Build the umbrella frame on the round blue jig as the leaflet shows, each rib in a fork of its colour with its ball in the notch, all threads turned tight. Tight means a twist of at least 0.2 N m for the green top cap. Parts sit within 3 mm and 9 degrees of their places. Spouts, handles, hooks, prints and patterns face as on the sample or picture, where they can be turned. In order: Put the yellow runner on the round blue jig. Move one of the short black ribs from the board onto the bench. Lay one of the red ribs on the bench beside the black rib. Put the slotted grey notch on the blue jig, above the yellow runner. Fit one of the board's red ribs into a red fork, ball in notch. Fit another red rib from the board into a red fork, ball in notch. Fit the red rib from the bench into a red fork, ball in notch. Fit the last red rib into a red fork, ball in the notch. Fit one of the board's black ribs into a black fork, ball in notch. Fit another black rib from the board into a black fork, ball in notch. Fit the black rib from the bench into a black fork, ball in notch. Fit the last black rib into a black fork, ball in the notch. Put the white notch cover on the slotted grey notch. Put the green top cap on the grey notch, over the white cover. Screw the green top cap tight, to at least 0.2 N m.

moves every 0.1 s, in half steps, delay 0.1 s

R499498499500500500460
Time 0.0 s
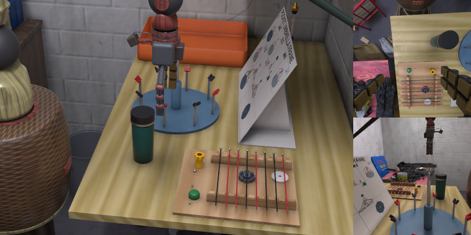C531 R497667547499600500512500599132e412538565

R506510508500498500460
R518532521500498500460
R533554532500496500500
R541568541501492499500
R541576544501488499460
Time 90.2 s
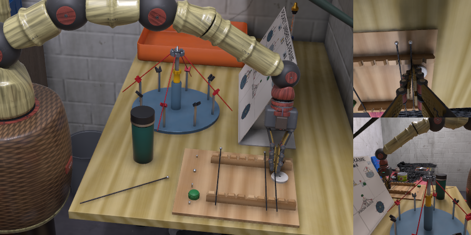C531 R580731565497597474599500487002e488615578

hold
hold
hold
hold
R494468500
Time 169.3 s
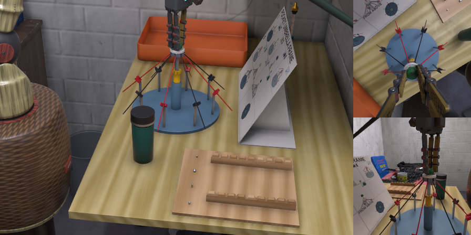C531 R506674662500600500422500438027e432552608

R497496500500620500500
R497496500500620500500
R499496499500622500500
R499496499500622500500
R499496499500622500500
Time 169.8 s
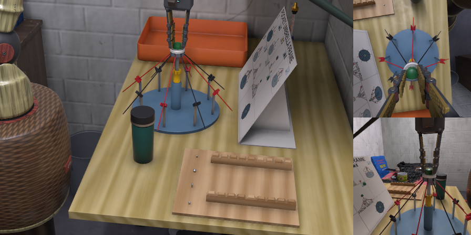C531 R506674662500600500410500544027e432552608

R499496499500620500500
R499496499501620499500
R499496499501622499500
R499496499500622500500
R499496499500622500500
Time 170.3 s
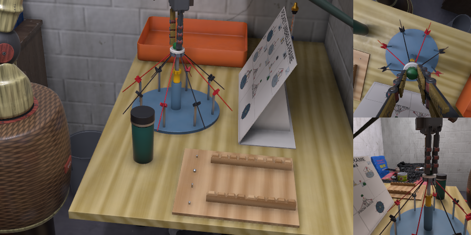C531 R506674662499600500500500600027e432552608

R499496499500622500500
R499496499500620500500
R499496499500620500500
R499496499500622500500
R499496499500622500500
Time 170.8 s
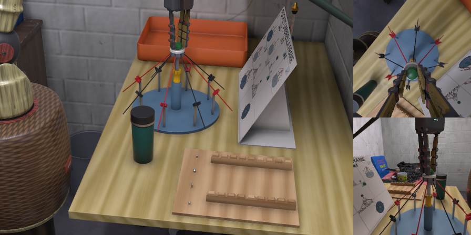C531 R506674662499600500590500544027e432552608

R499496499500622500510
R499496499500620500509
R499496499500604500500
R499496499500522500500
R497496497500432500500
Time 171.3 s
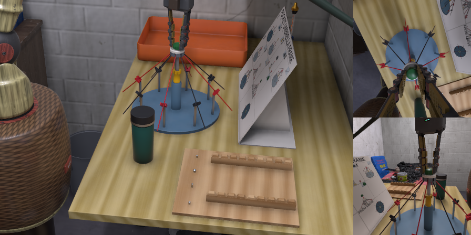C531 R507674663500600500586500449031e432552608

R494498497500388500500
R494496497500380500500
R497496497500378500500
R497496497500378500500
R497496497500380500500
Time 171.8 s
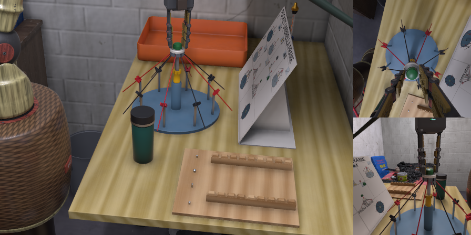C531 R506674662500600500589500547036e432552608

R497496497500380500500
R497496497500378500500
R497498497500378500500
R499496499500378500500
R499496499501380499500
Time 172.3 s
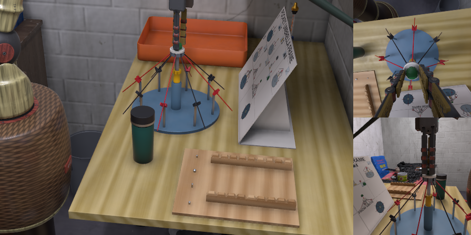C531 R506674662499600500497500600036e432553608

R497496497501380499500
R496496496500380500500
R496496499500378500500
R497496500500378500500
R499498499499378499500
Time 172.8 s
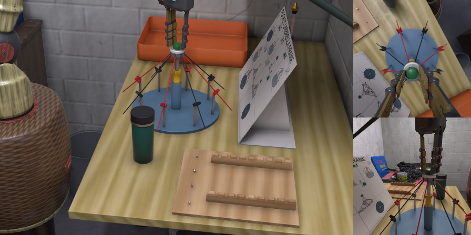C531 R506674662499600500409499541036e432553608

R499496499500380497500
R497496497501380499500
R497496497500380500500
R497496497500378500500
R497496500500378500485
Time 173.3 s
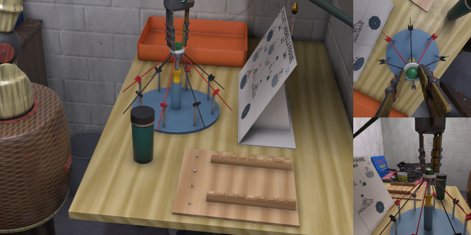C531 R506674662500600500423500436036e432553608

R497496497500380500500
R497496497500388500500
R497496497501428499500
Re513494513
R496496499500496500500
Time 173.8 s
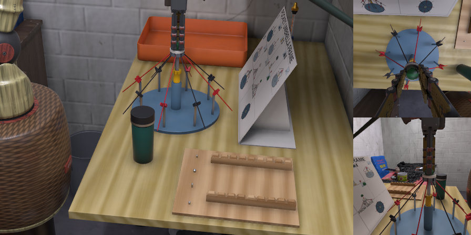C531 R507674662500600500501500400029e432552608

hold
hold
R497496497500500500492
hold
hold
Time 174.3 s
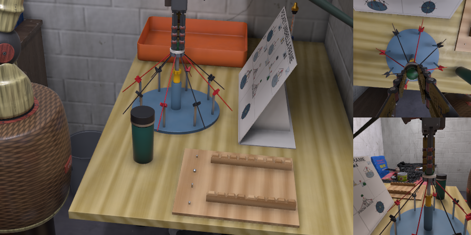C531 R507674662499600500501500400027e432552608

R497496497500550500500
R496496499500600500500
R496496499500620500500
R496496499500620500500
R496496499500622500500
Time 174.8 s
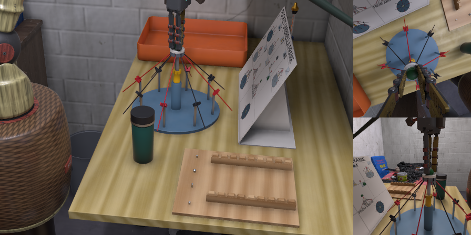C531 R507674662500600500437500422027e432552608

R496496499500622500500
R497496500500620500500
R497496500500620500500
R497496500501622501500
R497496500501622501500
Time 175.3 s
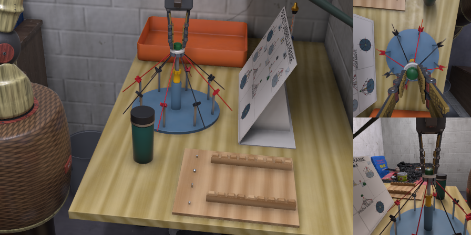C531 R506674662500600500403500522027e432552608

R497496500501622501500
R497496497500480500500
R499496499
hold
hold
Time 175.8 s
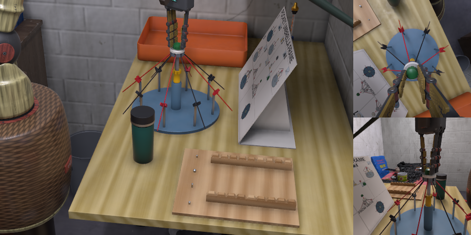C531 R507674663500600499412501548028e432552608

hold
R496496496500508500500
R496496496500518500500
R496496496501522501500
R496496496500518503500
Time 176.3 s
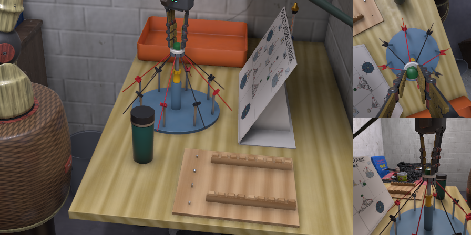C531 R507674662501600500414501552027e432552608

R497496497499512501500
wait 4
R497496497
R499496496
hold
hold
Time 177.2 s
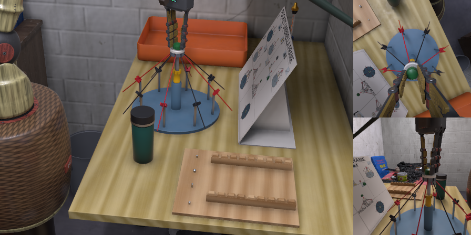C531 R506674662500600499417501556027e432552608

R499496496500504500515
hold
hold
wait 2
R497496497
hold
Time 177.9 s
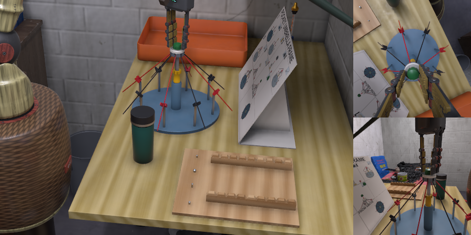C531 R507674662500600499418500558043e432552608

R496496499500500500500
R496482499
R497456497
R493434496500500500517
R484424490
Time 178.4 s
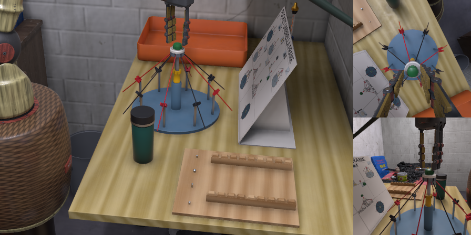C531 R506667662500600499418500558042e429550606

R474424483
R467428476
R466440475
R470454479
R482472487
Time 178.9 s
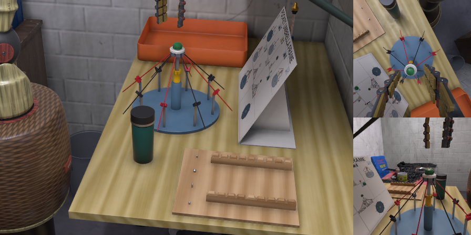C531 R499650657500600500418501558059e419542599

R491488494
hold
hold
hold
hold
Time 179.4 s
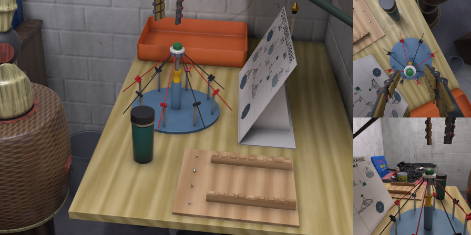C531 R498649656500600499418500558059e419542598

hold
hold
hold
hold
hold
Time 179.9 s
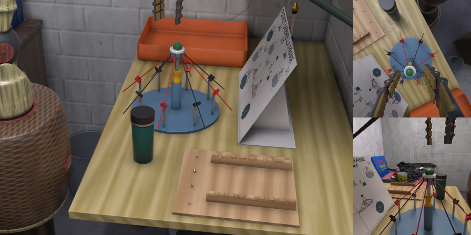C531 R498649656500600499418500558059e419542598

hold
hold
hold
hold
hold
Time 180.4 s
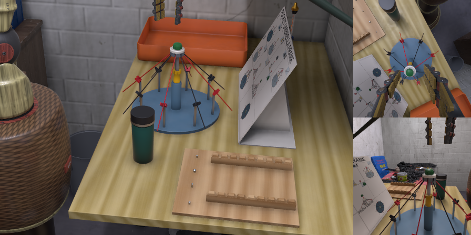C531 R498649656500600499418500558059e419542598

done
